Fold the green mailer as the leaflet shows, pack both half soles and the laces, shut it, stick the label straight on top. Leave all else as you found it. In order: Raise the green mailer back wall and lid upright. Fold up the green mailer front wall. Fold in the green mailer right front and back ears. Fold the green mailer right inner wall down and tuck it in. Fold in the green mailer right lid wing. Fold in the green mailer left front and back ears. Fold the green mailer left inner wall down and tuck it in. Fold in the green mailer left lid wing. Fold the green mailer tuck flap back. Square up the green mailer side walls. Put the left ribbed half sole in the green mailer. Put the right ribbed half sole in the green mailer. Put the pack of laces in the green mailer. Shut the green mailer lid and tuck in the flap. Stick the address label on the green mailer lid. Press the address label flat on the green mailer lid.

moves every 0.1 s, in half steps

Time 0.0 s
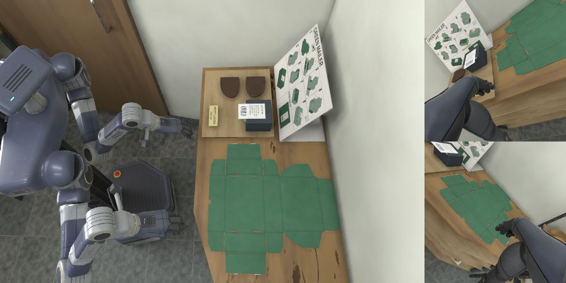C563 R441737295500600500598500521096t515488623i521606624m504606625r487607622l472604602e372743260 L442762384500600500402500479096t515512623i521394624m504394625r487393622l472396602e361763375

R496498502 L498498501
R496494502 L498494501
R498482501e500484500 L496484502e500484500
R499466503e500470500 L496468502e498468501
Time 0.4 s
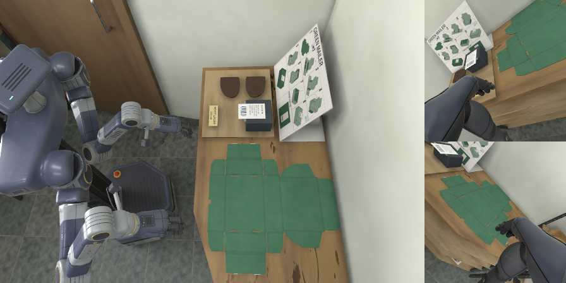C563 R441734295500600500598500521096t515488623i521606624m504606625r487607622l472604602e372741260 L442759384499600500402499479096t515512623i521394624m504394625r487393622l472396602e361762374

R497454503e500458500 L496454502e500458500
R496448502e504452498 L497446503e505452497
R498452501e502456499 L499452503e504454498
R498456501e500460500 L498458501e500458500
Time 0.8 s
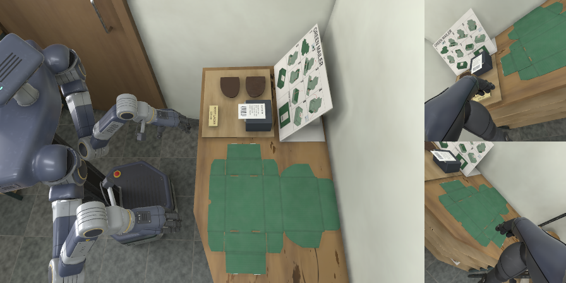C563 R441724295500600500598500521096t515488623i521606624m504606625r487607622l472604602e373731260 L442748384499600500402499479096t515512623i521394624m504394625r487393622l472396602e362752374

R496458502e500460500 L498460501e498460501
R496456502e500460500 L496458502e500458500
R497458503e500460500 L496458502e500458500
R497460503e498462501 L498460501e498460501
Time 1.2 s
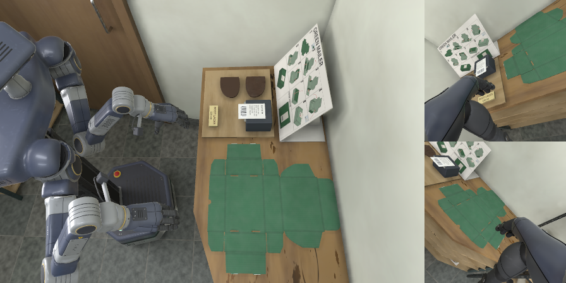C563 R441714295500600500598500521096t515488623i521606624m504606625r487607622l472604602e373721260 L442739384499600500402499479096t515512623i521394624m504394625r487393622l472396602e362742374

R496468502e495468503 L498468501e495464503
R498482501e495484503 L496482502e495480503
hold
hold
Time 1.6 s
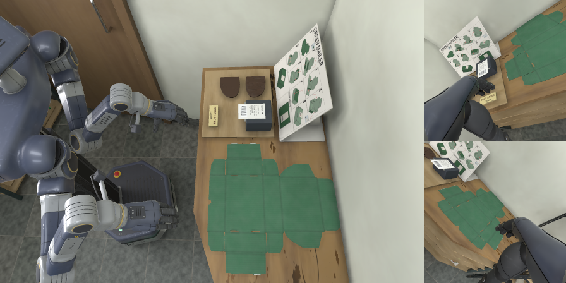C563 R441712295500600500598500521096t515488623i521606624m504606625r487607622l472604602e372717261 L442736384499600500402499479096t515512623i521394624m504394625r487393622l472396602e361737375

hold
hold
hold
L499498503
R496498502 L502496504499500498500
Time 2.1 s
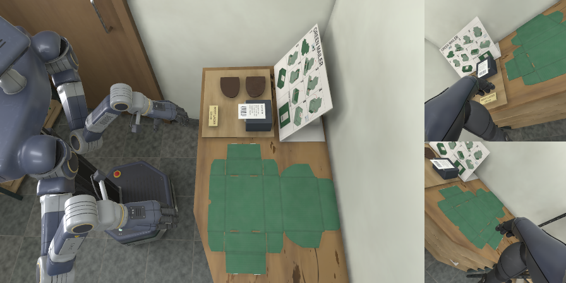C563 R441711295500600500598500521096t515488623i521606624m504606625r487607622l472604602e372717260 L442736384500600500402500479096t515512623i521394624m504394625r487393622l472396602e361737375

L506492504497500497500
L511488504496502495500e516502506
L516484506495502494500e525506511
L522480510491502491500e528504513
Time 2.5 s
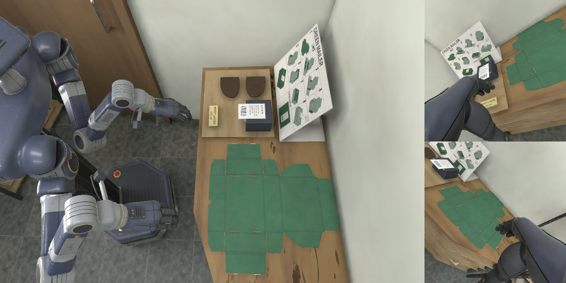C563 R441711295500600500598500521096t515488623i521606624m504606625r487607622l472604602e372717260 L446733385504600496402503480096t515512623i521394624m504394625r487393622l472396602e364738376

L527476512490504489500e534502515
L531472514490504489500e540502519
L534466515490504487500e543502522
L537462518488506484500e546504527
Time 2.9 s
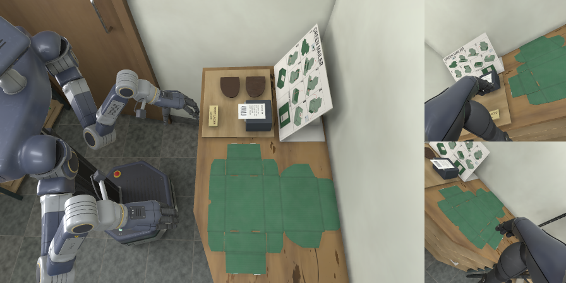C563 R441711295500600500598500521096t515488623i521606624m504606625r487607622l472604602e372717260 L454726387513599488402511483096t515512623i521394624m504394625r487393622l472396602e373738380

L536460521490506483500e549504535
L536456525490508483500e552504540
L537454527489510481500e552504546
L533452529491510480500e552506551
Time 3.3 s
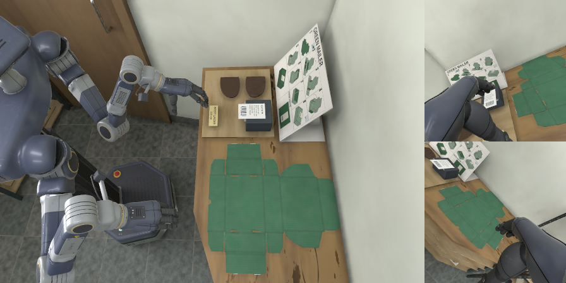C563 R441711295500600500598500521096t515488623i521606624m504606625r487607622l472604602e372717260 L463716392525595480403523488096t515512623i521394624m504394625r487393622l472396602e385739389

L530452530493512481500e551506558
L527454534495512480500e548506566
L521456536497514479500e544506572
L515462537499516483500e543506577
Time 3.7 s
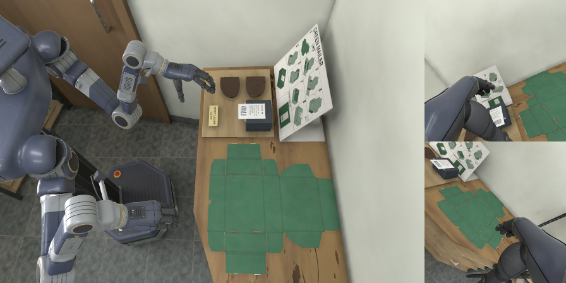C563 R441711295500600500598500521096t515488623i521606624m504606625r487607622l472604602e372717260 L470706399536590475407537497096t515512623i521394624m504394625r487393622l472396602e396740403

L510466535500516485500e536506582
L503472536499516487500e530506588
L496476539495512489500e522506591
L489482543489508494500e515506594
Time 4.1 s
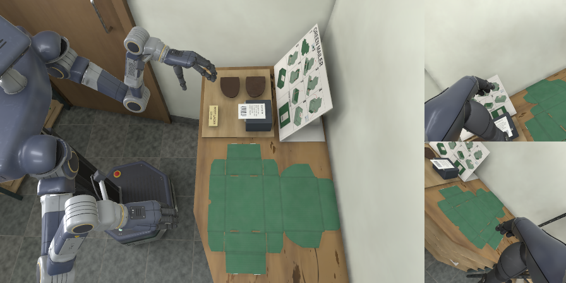C563 R441711295500600500598500521096t515488623i521606624m504606625r487607622l472604602e372717260 L471700407541586469411545506096t515512623i521394624m504394625r487393622l472396602e403741423

L482486542483502501500e505506597
L475492540482498504500e498504596
L474498539486498504500e491502595
L477504537496498506500e487494596
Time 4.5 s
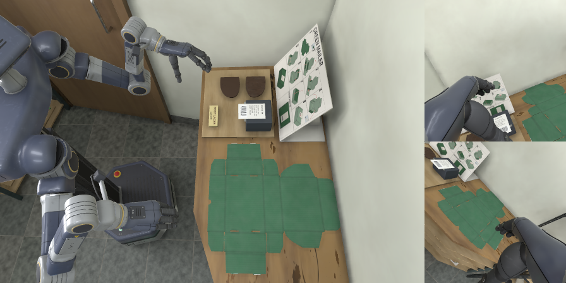C563 R441711295500600500598500521096t515488623i521606624m504606625r487607622l472604602e372717260 L466699415539583461410543500096t515512623i521394624m504394625r487393622l472396602e402742444

L483512534507494506500e485486595
L487524535516492506500e479484593
L488534536519494509500e475480589
L485544540518494511500e469480585
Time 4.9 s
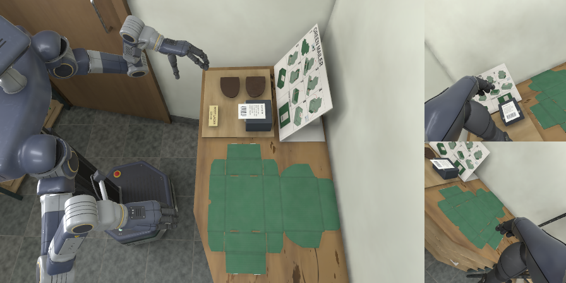C563 R441711295500600500598500521096t515488623i521606624m504606625r487607622l472604602e372717261 L464706424536590473407537500096t515512623i521394624m504394625r487393622l472396602e398739465

L483552543517492514500e463480581
L482558546516490515500e458480575
L479564550515490517500e454480568
L475568551514490520500e453480559
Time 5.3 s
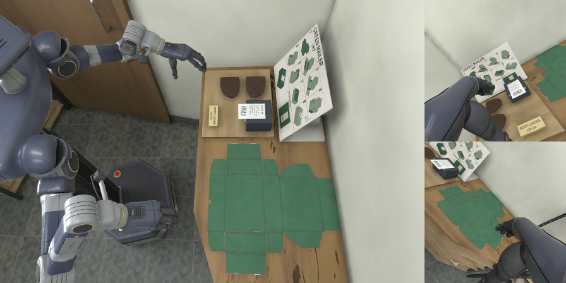C563 R441711295500600500598500521096t515488623i521606624m504606625r487607622l472604602e372717260 L459720434525596487403525497096t515512623i521394624m504394625r487393622l472396602e388734482

L473566550512490521500e452480553
L470566549509488520500e452480549
L466564546507488521500e452482544
L464560545505490520500e455482536
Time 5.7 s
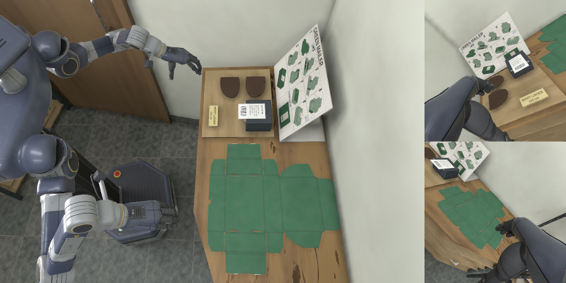C563 R441711295500600500598500521096t515488623i521606624m504606625r487607622l472604602e372717260 L452735445511599495401510490096t515512623i521394624m504394625r487393622l472396602e377730493

L465554543504490518500e457486531
L465548538503490516500e463486524
L467542533505492515500e467486520
L471536527502492514500e473488517
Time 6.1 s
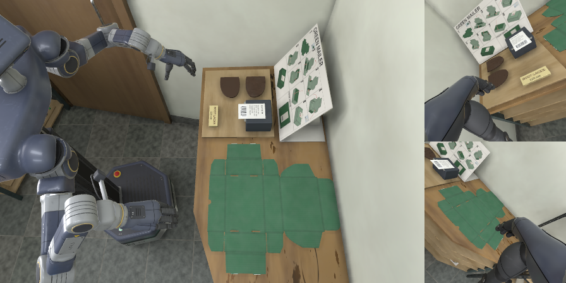C563 R441711295500600500598500521096t515488623i521606624m504606625r487607622l472604602e372717260 L444746453499600498402498483096t515512623i521394624m504394625r487393622l472396602e368728499

L474528521501494511500e479492512
L479522516502494508500e485496507
L485514511e489494505
L492506506501498502500
